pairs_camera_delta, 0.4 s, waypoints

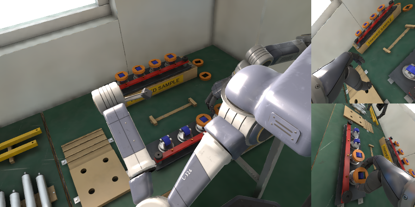R 256 19 962, 12 72 68, -99 10 7, 51, tips 15 13 124, 24 79 125, 6 79 125, -10 42 56, -22 42 51. L -114 63 844, 9 73 67, 26 64 -73, 66, tips 15 -6 125, 24 -87 126, 6 -88 125, -10 -40 66, -22 -39 60. Base. Camera 760, -8 -73 -68

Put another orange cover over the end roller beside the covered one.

R: position x=+1 y=+6 z=+5 rotation rx=+0.0 ry=+0.0 rz=+0.1 grip=-15 thumb thumb_x=+1 thumb_y=+20 thumb_z=-3 index index_x=-1 index_y=-11 index_z=-2 middle middle_x=+0 middle_y=-11 middle_z=-2 ring ring_x=+0 ring_y=+0 ring_z=+0 little little_x=+0 little_y=+0 little_z=+0 | L: position x=+1 y=+0 z=+0 grip=-1 thumb thumb_x=+0 thumb_y=+0 thumb_z=+0 index index_x=+0 index_y=+1 index_z=+0 middle middle_x=+0 middle_y=+1 middle_z=+0 ring ring_x=+0 ring_y=+0 ring_z=+0 little little_x=+0 little_y=+0 little_z=+0 | base forward=+0 left=+0 turn_left=+0.0
